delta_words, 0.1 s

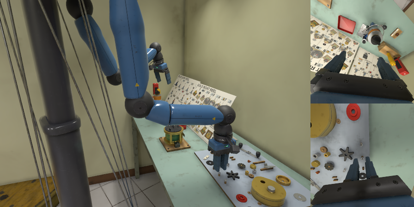R 250 473 639, 0 100 0, -95 0 -31, 22. L 52 224 1235, 23 96 18, -62 0 79, 94. Base. Camera 527, -1 30 96, 100 3 0

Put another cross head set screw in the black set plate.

R down 13 tipaway 0 close 6 L right 0 B500500500
